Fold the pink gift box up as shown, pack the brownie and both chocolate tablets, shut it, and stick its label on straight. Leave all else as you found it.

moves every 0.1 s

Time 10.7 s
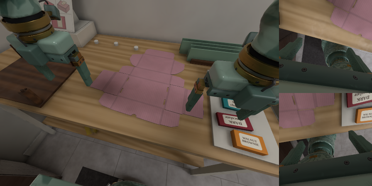C552 R544562280500600499598500481110e612512259 L449558304500600499598500480110e379506279 E511552

R499501499 L499501499
E490496
R497500499 E467486
E441475
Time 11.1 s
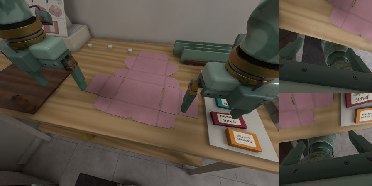C550 R540563283500600499599500488110e609513266 L443558300500600499599500487110e375507269 E507550

E427469
E435473
hold
hold
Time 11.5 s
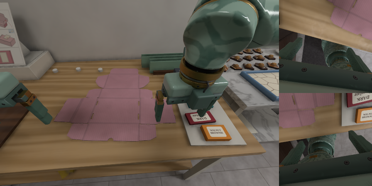C544 R525565291500600499599500513110e596515292 L428560283500600499599500512110e369509236 E492544

hold
hold
hold
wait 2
R495513504500502500460 L512512516501502496460
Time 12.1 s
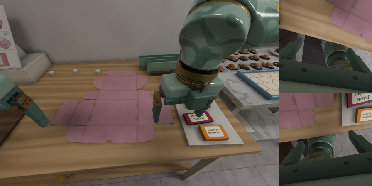C544 R525566291500600499599500514110e595515293 L427561282500600499599500513110e369509234 E492544

R492525509500504500460 L526522534501503492460
R492531513500505500460 L531528542501503490460
R492531512501505500460 L532527542501504490460
R491530509501505500460 L532526540502504490460
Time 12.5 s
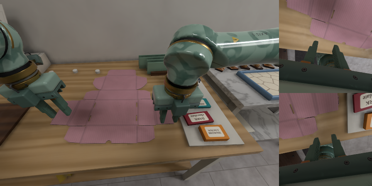C544 R521579296500600499600500507016e592522296 L442572300514599499599486508027e375512250 E492544

R491529509501505500470 L532526539503503490463
R492530509501504500500 L531527541502503490500
R493531508501503500500 L531527541502504490500
R496529505500502500500 L529532537502503490500
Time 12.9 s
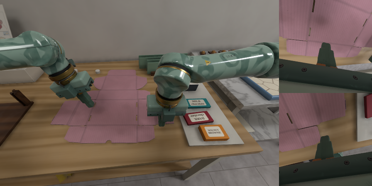C544 R518592300501600500600499501000e589529299 L456584318528596499596472502000e384521266 E492544

R498525501500501501500 L524535531502503492500
R499522499 L515536519502502495500
R499517499 L505533506
R498509499 L500521500
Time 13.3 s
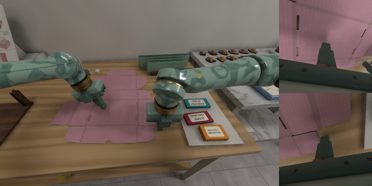C544 R518601301500600500600500500000e589535300 L461598325534594499594466500000e390532273 E492544

R499503498
L499501499
hold
hold
hold
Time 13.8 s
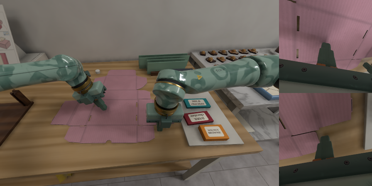C544 R518601301500600500600500500000e589535300 L461599325534594500594466500000e390534274 E492544

R498501499 L498501498
hold
R498501498 L498501498
hold
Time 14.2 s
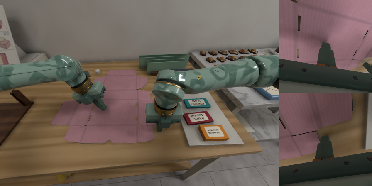C544 R518601301500600500600500500000e588535300 L461599325534594500594466500000e389534273 E492544

R499500499
hold
R499502499 L501504499
R498507498 L502511500
R497511498500501500500 L502515500
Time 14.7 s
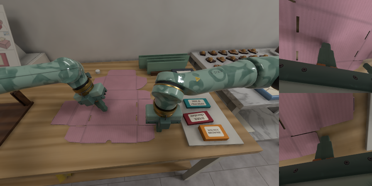C544 R517602301500600500600500500000e588536300 L461601325534594500594466500000e390535274 E492544

R498511499 L500515500
R499508499 L499510499
L499509499
R500505499500500499500
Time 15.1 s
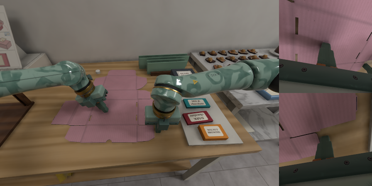C544 R517605301499600500600501500000e587538301 L462604326535594500594465500000e390537275 E492544

hold
hold
R495503499 L498510498
R492502499 L498511497e505501504
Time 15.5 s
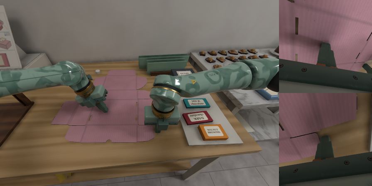C544 R516605301500600500600500499000e586537302 L461604326534594501594466500000e390537275 E492544

R491502500 L498512497
R492501500
R495499500
R495496500
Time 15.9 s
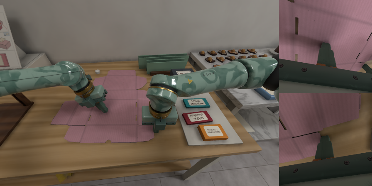C544 R515604301501600500600499499000e584537302 L461604326534594501594466500000e390536275 E492544

R494489500
R492482500
R488478500
R484477500
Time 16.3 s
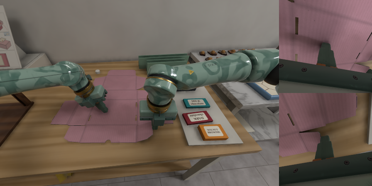C544 R512596301501600500600499499000e582533303 L461604326534594501594466499000e390536275 E492544

R480480500
R476485500500499502500
R471495501500499505500
R467504501500500508500
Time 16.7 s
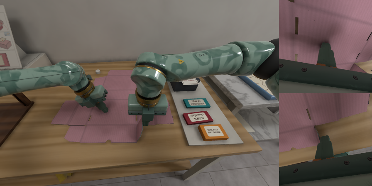C544 R504591301498600500600502500000e576530305 L462604326535594501594465499000e390536275 E492544

R467510500500500510500
R470513499500500512500
R475518500500500511500
R480521500500500510500
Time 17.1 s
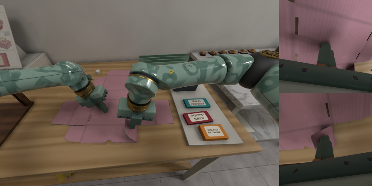C544 R490597301481598500598519500000e572538306 L462604326535594501594465500000e390536275 E492544

R478519500500500508500
R477514500500500505500
R484508500
R496502500
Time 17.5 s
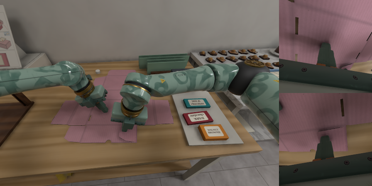C544 R484602301475597500597525500000e568544306 L462604326535594501594465500000e390536275 E492544

R508493500501500498500
R516485500500500495500
R516475499500500490500
R514470503500500488500e498470499
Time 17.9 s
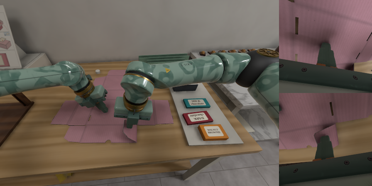C544 R490593301484599501599516500000e570537306 L461604326535594501594465500000e390536275 E492544

R512476519500500492500e504480498
R513487536500500496500
R517499543
R521507545500500497500
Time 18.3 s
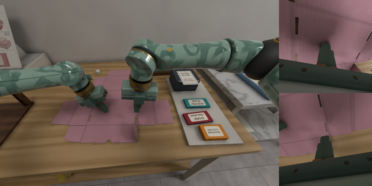C544 R496588314490599500599510500000e572531305 L462604326535594501594465500000e390536275 E492544

R522511542500500496500
R523513541500500496500
R524514541501500497500
R524513540501500497500
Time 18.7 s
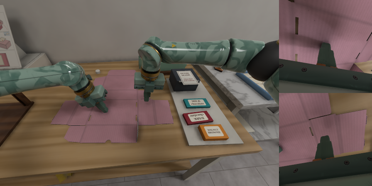C544 R506593332495600500600505500000e575531305 L462603326535594501594465500000e390536275 E492544

R524514540501500496500
R522515537501500496500
R516520527
R509524517500500498500
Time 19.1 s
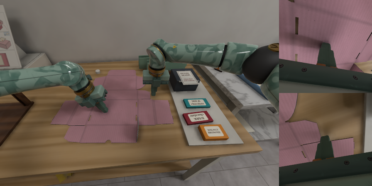C544 R516601348499600500600501500000e574534305 L461603326535594501594465500000e390536275 E492544

R503520508
R499513502
R499507499
hold
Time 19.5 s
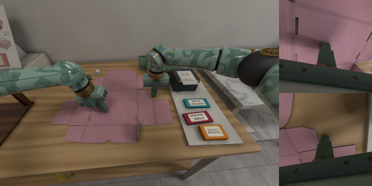C544 R517605349500600500600500500000e573537306 L461604326535594501594465500000e390536275 E492544

hold
R495502499500501500500
R491502500
R491502500
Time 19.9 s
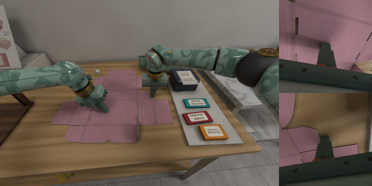C544 R515605350500600500600500499000e572537306 L461604326535594501594465500000e390536275 E492544

R493501499 L499512497
R496499499
R496495499
R495489499
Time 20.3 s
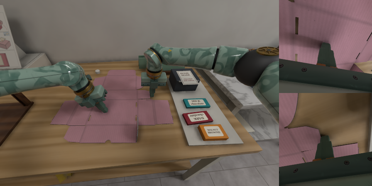C544 R515604349501600500600499499000e571536306 L461603325534594501594466500000e390536274 E492544

R493483499
R488478499
R484477499
R480480499
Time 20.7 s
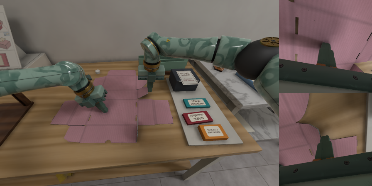C544 R511595350501600500600499499000e568531306 L461604326534594501594466500000e390536275 E492544

R476485499
R470495499500499505500
R466506499500499509500
R468511500500500510500
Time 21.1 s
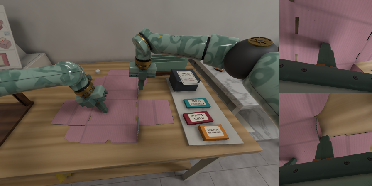C544 R499592349492600500600508500000e561531307 L462603326535594501594465500000e390536275 E492544

R470513500500500511500
R475518499500500511500
R479521499500500510500
R479519500500500508500
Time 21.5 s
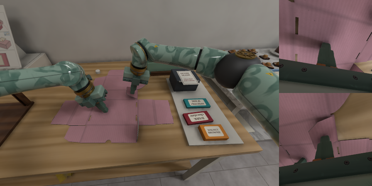C544 R488599349478597500597522500000e559539307 L462603326535594501594465500000e390536275 E492544

R478514500500500505500
R484508499
R495502499
R508494500501500498500
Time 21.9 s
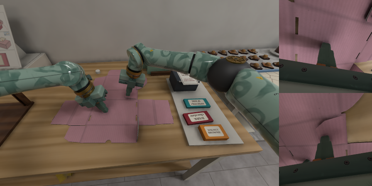C544 R484601349475597500597525500000e556542307 L462603326535594501594465500000e390536275 E492544

R516486500501500494500
R517476500500500490500
R514470498499500488500
R513476488499500491500e506483498
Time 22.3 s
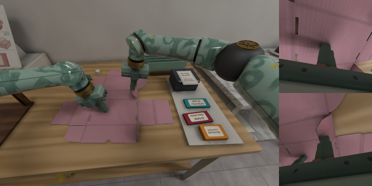C544 R491590349489599500599511500000e556533307 L462604326535594501594465500000e390536275 E492544

R513488477500500495500 L497510498
R512500472500500496500 L488496503499500502500
R508507470499500495500 L476482510499500504500
R505515470499500494500 L464483519500500507500
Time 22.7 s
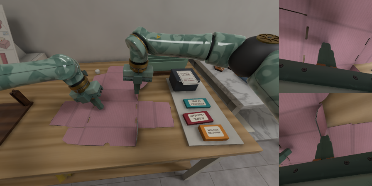C544 R495588338493600501600507500000e564529306 L457600327532595500595468500000e389534273 E492544

R505522471499500493500 L457493525500500511500
R504529481 L456501528500500513500
R501524492499500498500 L455502529500500514500
R500520496 L455503528500500514500
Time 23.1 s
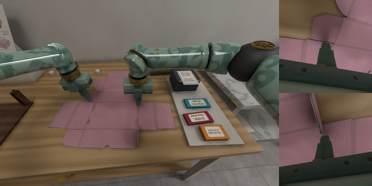C544 R497598330500600500600500500000e565533306 L438598340515599500599485500000e393531275 E492544

R499515497 L457503526500500513500
R498509498 L466511520500500510500
L478519512501500506500
L489519505501500503500
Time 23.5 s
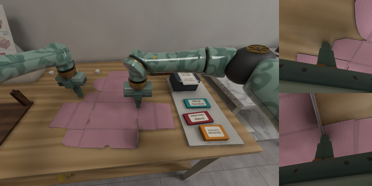C544 R497602330500600500600500500000e564535306 L424604349501600500600499500000e399535280 E492544

R500501499 L496514501
L500507498
hold
hold
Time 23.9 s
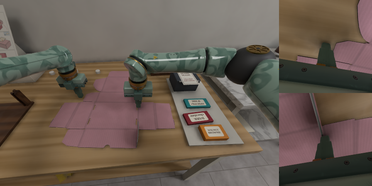C544 R497602330500600500600500500000e564535306 L424605350501600500600499500000e400536281 E492544

hold
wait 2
R500502490500501500540
R501504482500502500540
R501505487500502500540
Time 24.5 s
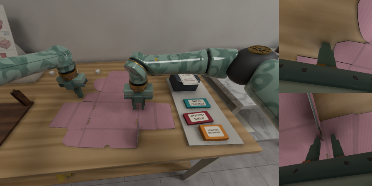C544 R498602326500600500600500498040e566536306 L423605350500600500600500500000e400536281 E492544

R500506496500501500540 L501506497
R499511499500500500540 L505505492500501500500
R499515499500500500526 L510503486500502500500e500495500
R500514499 L511503487
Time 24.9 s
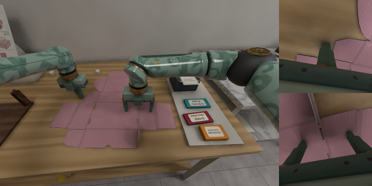C544 R497604326500600501600500498103e566537307 L426605348500600501600500499000e399535280 E492544

L507502495
L503500500
L501496500
L501489500
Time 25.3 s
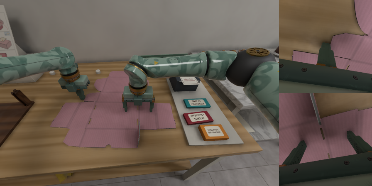C544 R497604326500600501600500498103e566537307 L427604347500600500600500498000e399534280 E492544

L503483500
L507480500
L511478499
L516480499
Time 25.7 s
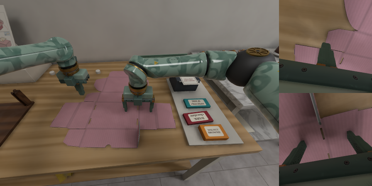C544 R497604326500600501600500498103e566537307 L430596347500600500600500498000e399529280 E492544

L520485500
L525495500500500496500
L529504500500500492500
L530510499499500490500
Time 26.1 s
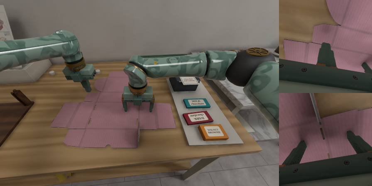C544 R497604326500600501600500498103e566537307 L441591347506600500600494498000e403528282 E492544

L528514499499500489500
L523518500500500489500
L519522500500501490500e507515504
L520519499500500492500
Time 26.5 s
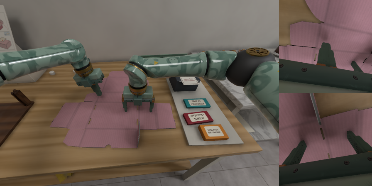C544 R497604326500600501600500498103e566537307 L452598346521598499598479498000e404534283 E492544

L521514499501500495500
L514508499
L503502500500500499500
L491494500500500502500
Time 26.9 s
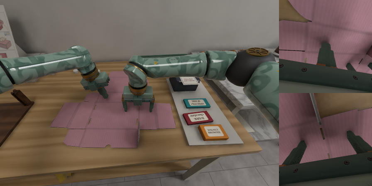C544 R497604326500600501600500498103e566537307 L458602346526597500597474498000e406536284 E492544

L482486500500500506500
L481475500500500510500
L484469497500500511500
L486476480500500508500
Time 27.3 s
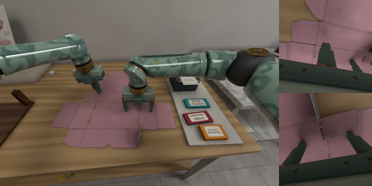C544 R497604326500600501600500498103e566537307 L452593346515599500599485498000e405528283 E492544

L485488463
L481499457499500502500
L478507457499500502500
L476512458499500503500
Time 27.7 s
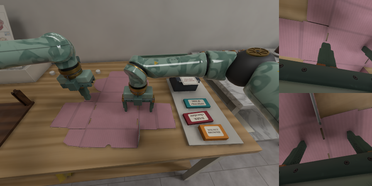C544 R497604326500600501600500498103e566537307 L443589329509600501600491498000e390523273 E492544

L475514460499500503500e476498478
L474516460499500503500
L474515460499500503500
L474515460499500503500
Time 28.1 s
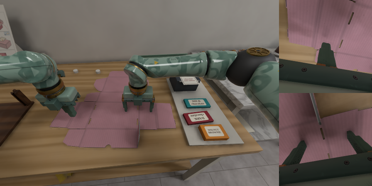C544 R497604326500600501600500498103e566537307 L432594311504600501600496498000e378523260 E492544

L476516462499500503500
L482521472499500502500
L489525483
L495521492499500501500
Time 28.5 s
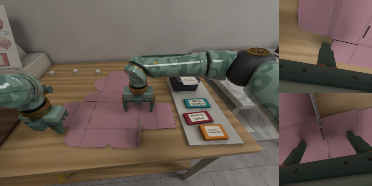C544 R498604326500600501600500498103e566537307 L424602299501600500600499498000e371528251 E492544

L498514497
L499508500
hold
hold
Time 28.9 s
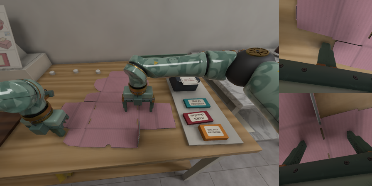C544 R497604326500600501600500498103e566537307 L424605299500600500600500498000e370529251 E492544

R500516498 L504504499
R498517498499499500500 L508503498
L508503498
L505503499
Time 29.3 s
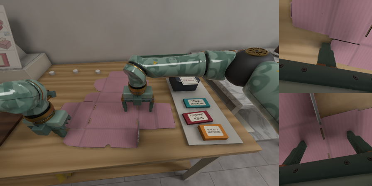C544 R497604326500600501600500498103e565537307 L425604298500600500600500498000e371529253 E492544

L502503500
hold
hold
L502500500
R498516498 L502497500
